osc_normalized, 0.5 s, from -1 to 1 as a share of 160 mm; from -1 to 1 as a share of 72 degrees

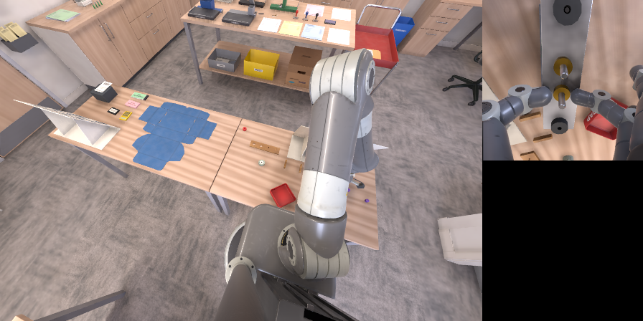R 412 -151 914, -4 2 -100, -94 35 4, 23, tips 0 -26 158, 30 97 176, 0 20 160, -30 108 170. Base. Camera 2 177 1721, 45 15 -88, 31 -95 0

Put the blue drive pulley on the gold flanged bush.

[0.001, -0.001, 0.139, 0.000, 0.000, 0.000, 0.62, 0.000, 0.008, -0.001, 0.000, 0.168, -0.113, 0.000, 0.017, -0.001, 0.000, 0.095, -0.078, 0.000, 0.000, 0.000]
